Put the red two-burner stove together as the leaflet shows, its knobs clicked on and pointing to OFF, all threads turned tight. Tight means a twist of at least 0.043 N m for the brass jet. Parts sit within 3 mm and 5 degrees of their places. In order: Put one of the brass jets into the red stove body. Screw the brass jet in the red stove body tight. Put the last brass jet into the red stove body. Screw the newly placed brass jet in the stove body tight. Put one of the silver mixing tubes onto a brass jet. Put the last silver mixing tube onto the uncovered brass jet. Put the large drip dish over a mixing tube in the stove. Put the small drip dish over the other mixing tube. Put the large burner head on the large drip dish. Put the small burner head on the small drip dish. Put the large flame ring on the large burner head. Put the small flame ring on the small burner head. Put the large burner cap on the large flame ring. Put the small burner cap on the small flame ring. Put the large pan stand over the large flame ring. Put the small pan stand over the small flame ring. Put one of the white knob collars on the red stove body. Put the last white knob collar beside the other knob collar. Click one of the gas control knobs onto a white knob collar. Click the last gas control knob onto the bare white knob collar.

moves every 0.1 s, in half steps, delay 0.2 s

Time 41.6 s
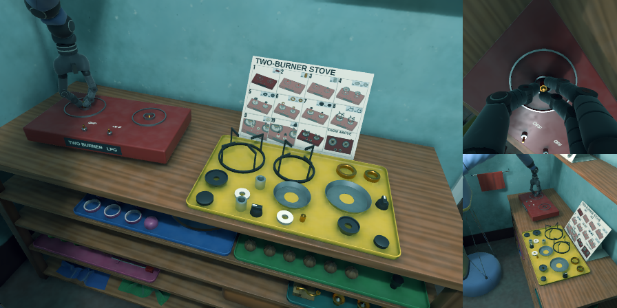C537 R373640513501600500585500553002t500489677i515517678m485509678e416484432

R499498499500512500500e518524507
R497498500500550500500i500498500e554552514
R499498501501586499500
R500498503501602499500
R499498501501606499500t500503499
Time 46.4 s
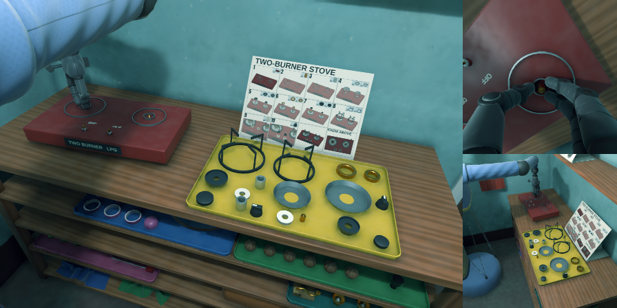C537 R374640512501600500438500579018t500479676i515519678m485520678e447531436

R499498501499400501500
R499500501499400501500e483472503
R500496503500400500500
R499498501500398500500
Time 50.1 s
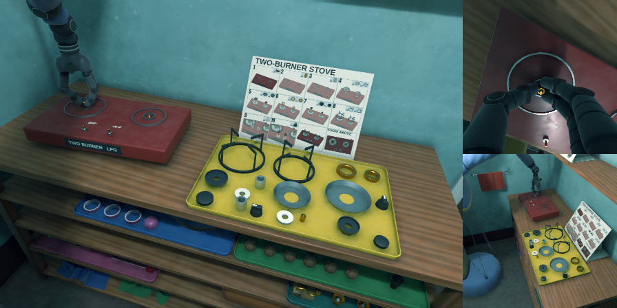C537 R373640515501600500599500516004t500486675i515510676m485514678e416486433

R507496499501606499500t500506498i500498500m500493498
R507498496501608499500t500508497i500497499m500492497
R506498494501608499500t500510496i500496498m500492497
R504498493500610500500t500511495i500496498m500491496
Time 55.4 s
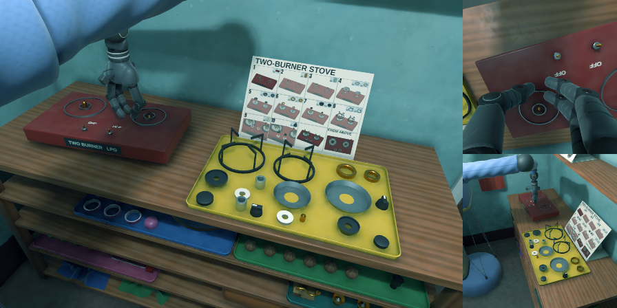C537 R427631478501600501413500549017t500479676i515519678m485519678e503504411

R602506432500460500500e579490424
R603506433500460500500e579494418
R603506433499460499500e569492419
R603508433499460499500e566494416
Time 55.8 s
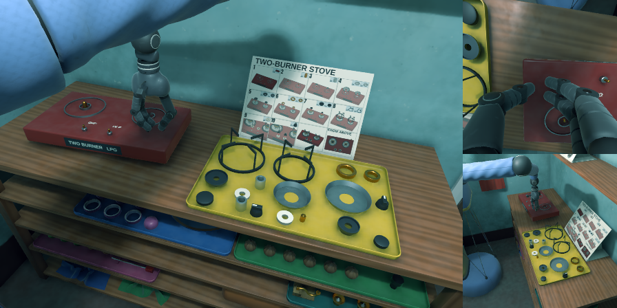C537 R451633463500600501402500520017t500479676i515519678m485519678e522501395

R602510432499460499500e565496412
R602508435500460500500e559500412
R603512433500460500500e556504409
R603510433500460500500e552502405
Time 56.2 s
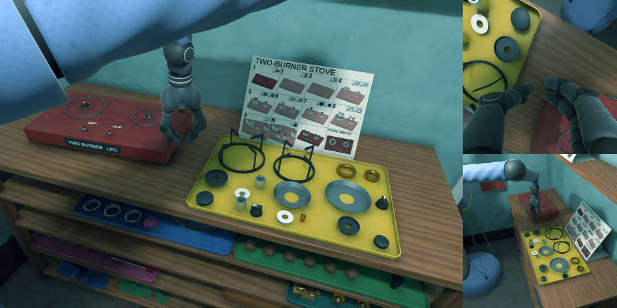C537 R474635449500600501401501490017t500479676i515519678m485519678e537499376

R602512432499460499500e547504408
R600512433499460499500e544504405
R602512435500460500500e540508404
R603514433500460500500e535514405
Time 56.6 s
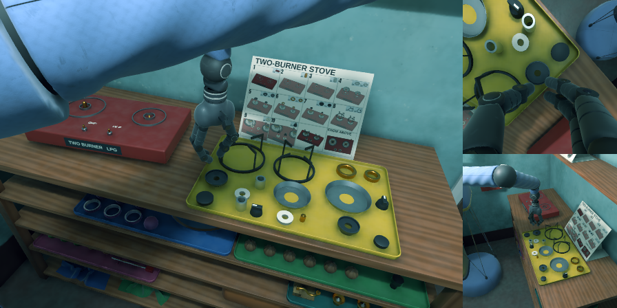C537 R497638434500600500408500460017t500479676i515519678m485519678e549499355

R599514435499460499500e531514409
R598516436500462497500e531538404
R598518439501462499500e532574391
R600520436501462499500e527578388
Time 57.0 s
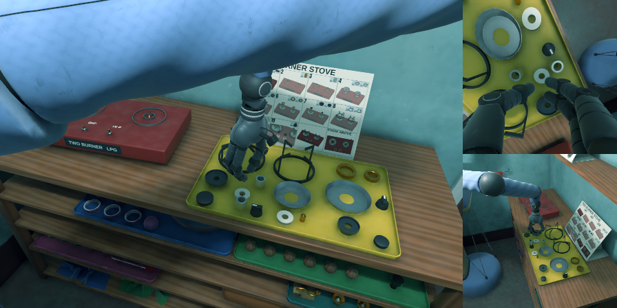C537 R520642420500600500425500434017t500479676i515519678m485519678e556500334

R596522438501462499500e517560404
R586520445500466497500e510536425
R569516456500472497500e504520451
R552514465499478499500e503510466
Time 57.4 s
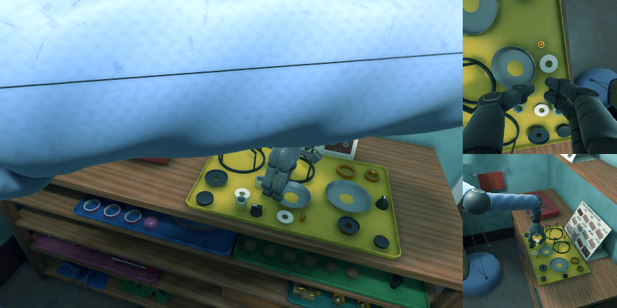C537 R542647406500600500447500415017t500479676i515519678m485519678e562514310

R534508477500486500500e501510476
R521504484501492499500e501514479
R514502489500494497500e501516487
R507498493e501512493
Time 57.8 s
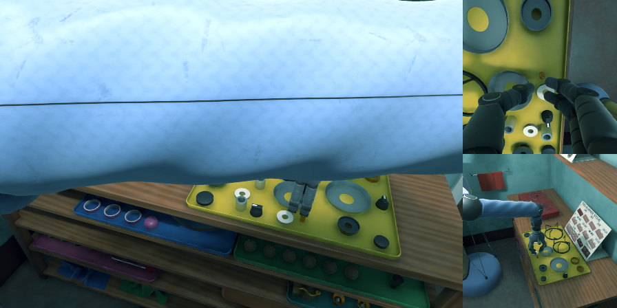C537 R554650398499600500462500408017t500479676i515519678m485519678e563517301

R501500496e500514497
Re500508500
hold
hold
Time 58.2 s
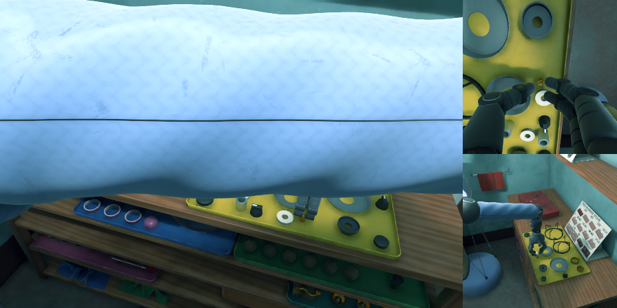C537 R557651396500600500464500407017t500479676i515519678m485519678e563520298

hold
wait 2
R496496499
R494494500
hold
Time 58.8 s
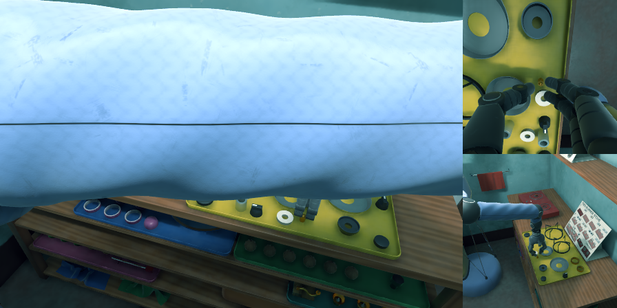C537 R557651396501600500464500407017t500479676i515519678m485519678e563520298

hold
hold
R499514501500498500500
R500528503
R500530503501498501500
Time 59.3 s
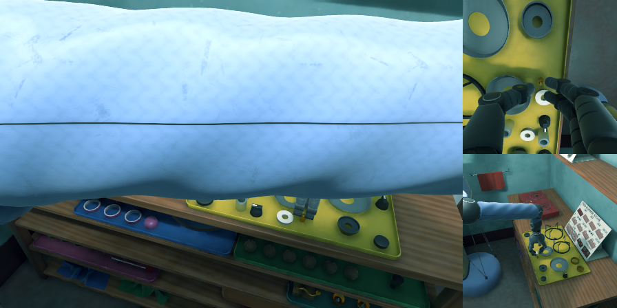C537 R557651397501600500464500407017t500479676i515519678m485519678e563520298

R499522501
R499510499
R497500500
hold
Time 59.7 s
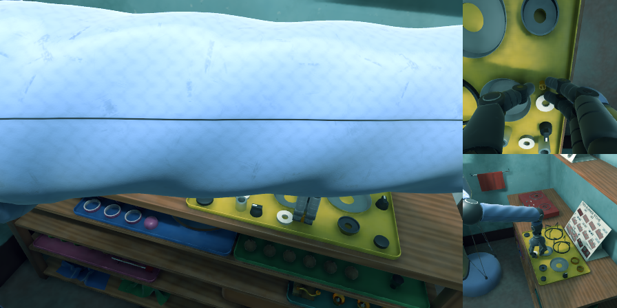C537 R557658397500600500466500406017t500479676i515519678m485519678e563522301

hold
Rt500504500i500496500m500495500
Rt500505500i500495500m500494500
Rt500505500i500495500m500494500
Rt500505500i500495500m500494500
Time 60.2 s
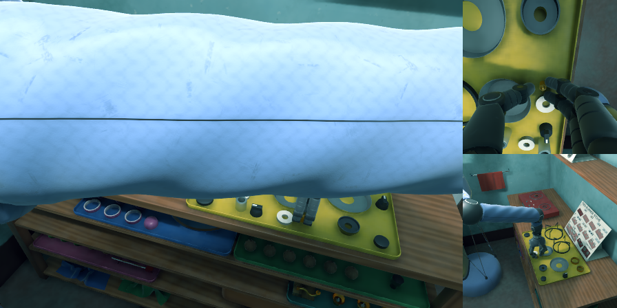C537 R557658397500600500466500406016t500480676i515518678m485518678e563522301

Rt500505500i500495500m500494500
Rt500505500i500495500m500494499
Rt500500501i500495500
Rt500502499i500498499m500498499
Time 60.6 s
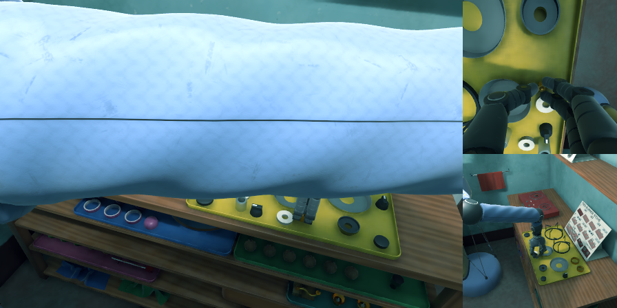C537 R557658397500600500465500406002t500486677i515512678m485510679e563522301

Rt500504498i500498498m500497498
hold
Rt500505498i500496499m500496499
Ri500496499
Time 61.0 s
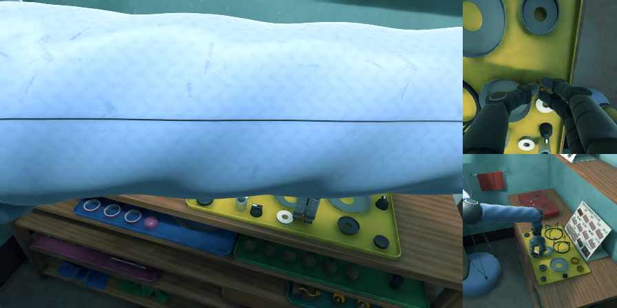C537 R557658397500600500465500406000t500487677i515510678m485508678e563522301

Rt500501499i500499500m500500499
Rt500496500i500505500m500507500
Rt500492500i500508500m500511500
Ri500508500m500511501
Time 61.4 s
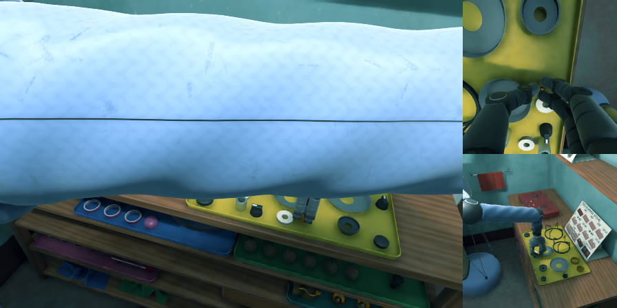C537 R557658397500600500465500406000t500488677i515510678m485507678e563522301

hold
Ri500502500m500503500
hold
hold
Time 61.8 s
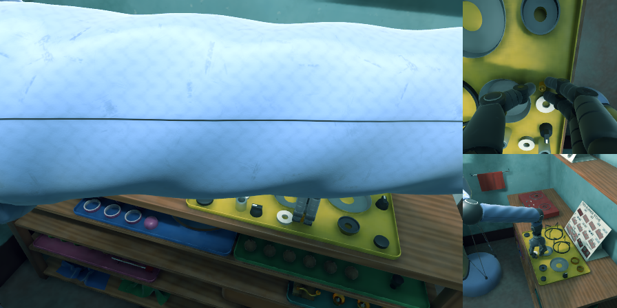C537 R557658397500600500465500406016t500480677i515519678m485519678e563522301

hold
R497480497t500502500i500498500m500499500
R497466497t500504499i500497499m500497499
R497466500499502499500t500501500i500499500m500499500
R496474499499504499500m500499500
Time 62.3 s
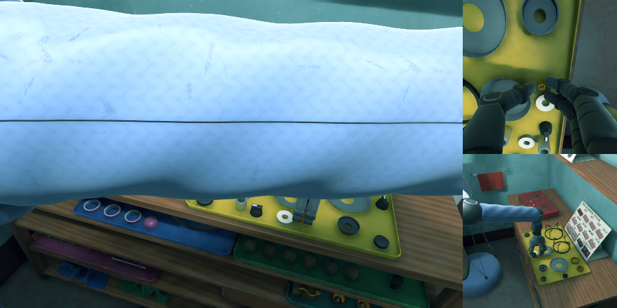C537 R557656397500600501465500406015t500481676i515518678m485519678e563522300

R494482500500506500500
R496488499500506500500
R496492499
hold
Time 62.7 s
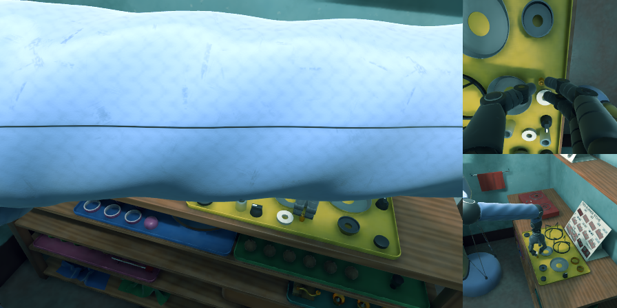C537 R557651397500600500462500407014t500481676i515518678m485518678e563520298

R497496500
hold
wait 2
R500514500e500498511
R503530500e500502517
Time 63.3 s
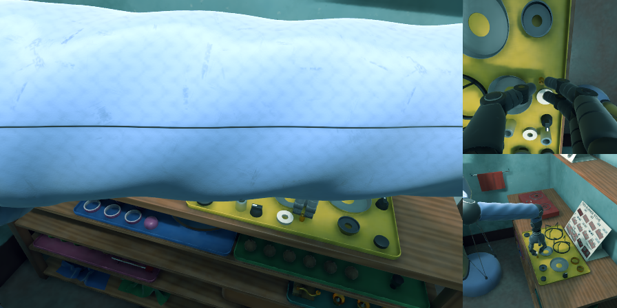C537 R556651397500600500462500408014t500481676i515518678m485518678e563520298

R501532501e499514518
R499524499e499514510
R499512499
hold
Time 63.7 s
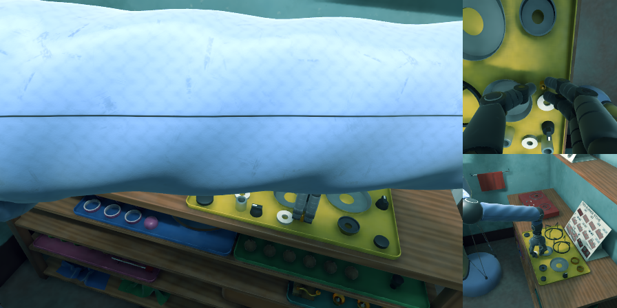C537 R557657398500600500462500408014t500481676i515518678m485518678e563521301

hold
hold
hold
Rt500505500i500495500m500496500
hold
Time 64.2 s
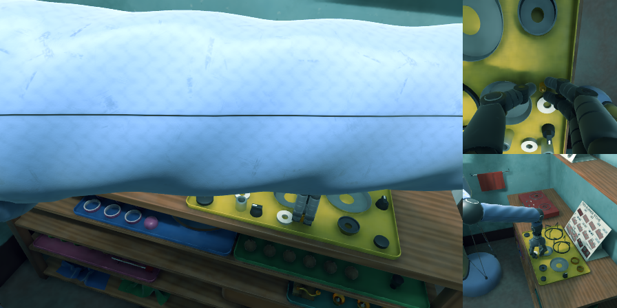C537 R557658398500600500462500408014t500481676i515518678m485518678e563521301

Rt500505500i500495500m500496500
Rt500505500i500495500m500496500
Rt500505500i500495500m500496500
Rt500505500i500495500m500496500
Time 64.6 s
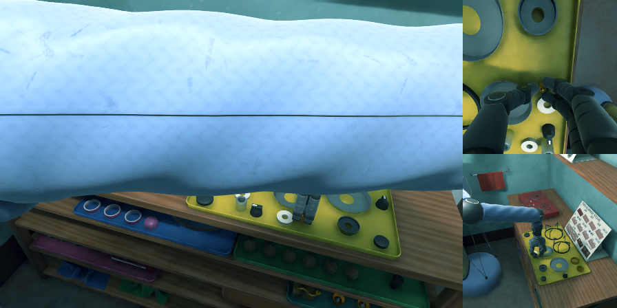C537 R557658398500600500462500408004t500487676i515513678m485514678e563521301

Rt500501499i500498499m500499500
Rt500504498i500497498m500498499
hold
Rt500505498i500496498m500497498
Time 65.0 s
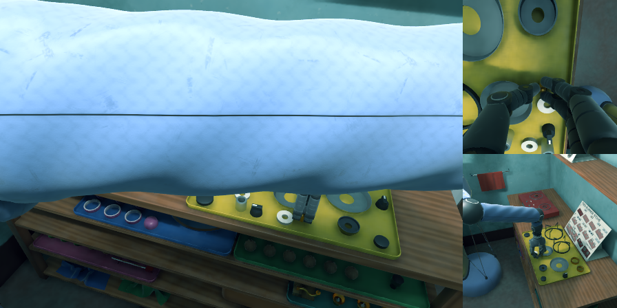C537 R557658398500600500462500408000t500489677i515510679m485512678e563521301

Ri500496499m500497499
hold
hold
R496478499
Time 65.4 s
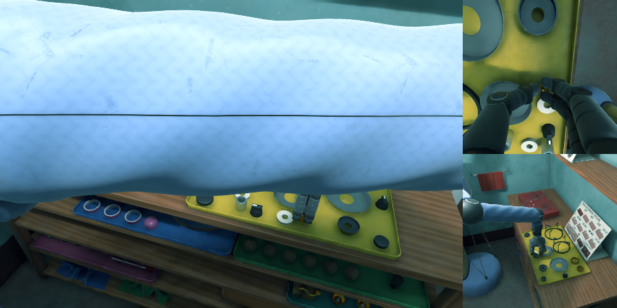C537 R557658398500600500462500408000t500489676i515510678m485512678e563521301

R496460499
R499450499
R497452497
R497460500
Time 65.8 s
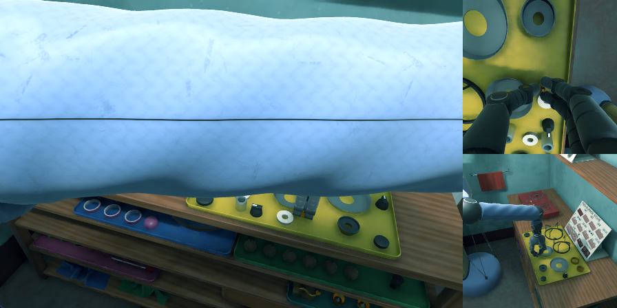C537 R557653398500600500462501408000t500489676i515510678m485512678e563520300

R497470500
hold
R499492499
hold
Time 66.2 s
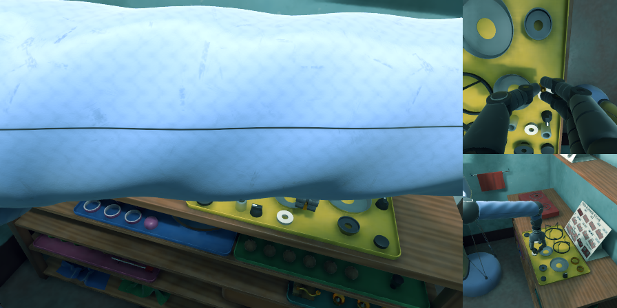C537 R557646398500600500462501408000t500489676i515510678m485512678e563519297

R497496500
R497496500
R493484501500496500500
R486470508500492500500
R469472523500482500500
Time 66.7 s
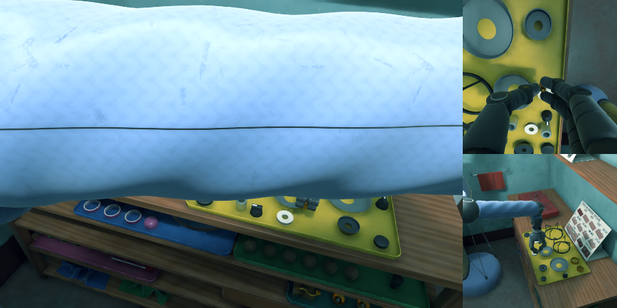C537 R557646398500600500462500408000t500489676i515510678m485512678e563519297

R448480538499472499500e499486549
R428486555499460499500e496482575
R412486568500450500500e493482586
R405486572500446500500
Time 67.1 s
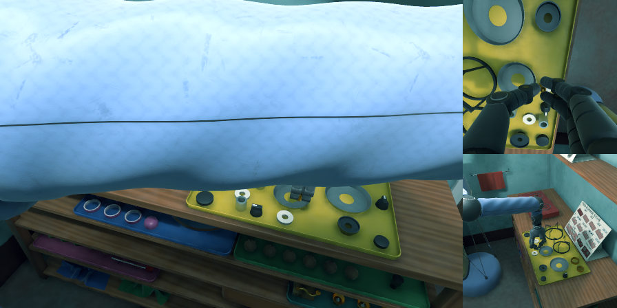C537 R551641403500600500474500403000t500489676i515510678m485512678e563516302

R404486574500444500500
R404486574500442500500e480484599
R404488574500442503500e475484602
R403486575500444503500e469488605
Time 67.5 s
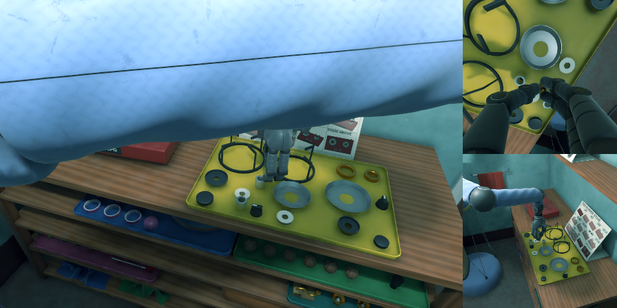C537 R532639419501600500514500401000t500489676i515510678m485512678e560512323

R401486576501444501500e465488603
R403488575501444499500e461488602
R404488576500444500500e456486600
R405488575501444501500
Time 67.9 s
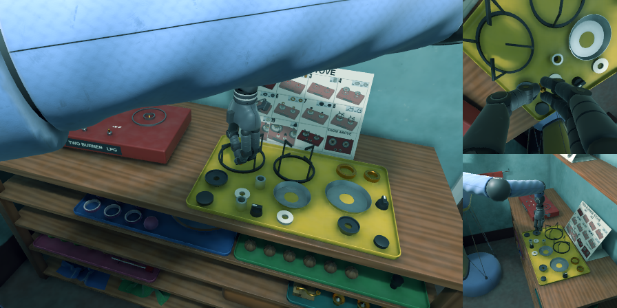C537 R511637435500600499554499416000t500489676i515510678m485512678e554508346

R403488575501444501500
R404488574501444501500
R404490574501444501500e434490598
R405492575500444500500e428484595
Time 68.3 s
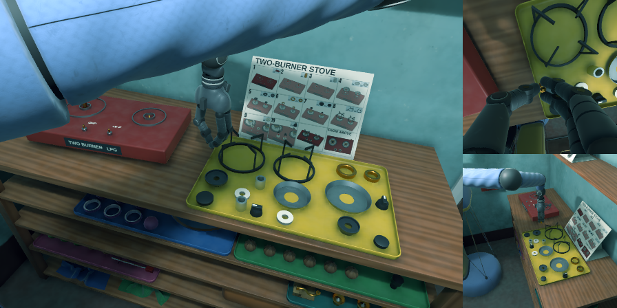C537 R490635452501600500584499446000t500489676i515510678m485512678e542505369

R404494576500444500500
R402496575501444501500
R404494574501444501500
R404498574503444500500
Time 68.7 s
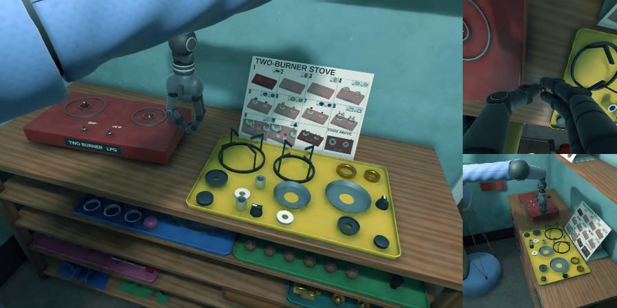C537 R469634469501600499599499486000t500489676i515510678m485512678e526502390

R410500571503446500500
R419502564501452501500
R431502555501460501500e424496554
R443504542503468500500e439500541
